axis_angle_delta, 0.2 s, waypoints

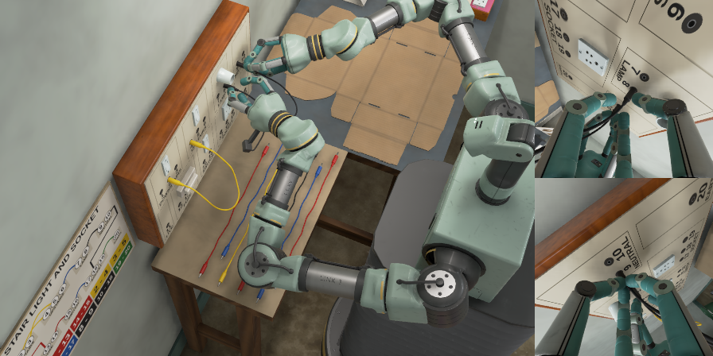R 632 -176 352, 84 47 -27, -54 73 -42, 2, tips 0 -5 144, 10 5 145, -9 5 144. L 617 -95 351, 85 -45 -27, 52 74 43, 26, tips 0 22 147, 18 -11 146, -18 -10 147. Base. Camera 155 766 1660, 20 -45 -87, -91 -41 0

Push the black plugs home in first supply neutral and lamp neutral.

right position: 0.4 0.2 -0.3; rotation: -0.26 -0.27 -0.93 0.5; gripper: 0.4; thumb: 0.0 -0.2 -0.1; index: 0.1 0.1 0.0; middle: -0.1 0.1 0.0
left position: 0.0 0.4 0.0; rotation: -0.35 0.92 -0.20 0.1; gripper: 3.5; thumb: 0.0 0.4 0.0; index: 0.4 -0.2 0.0; middle: -0.4 -0.2 0.0
base: 0.0 0.0 0.0
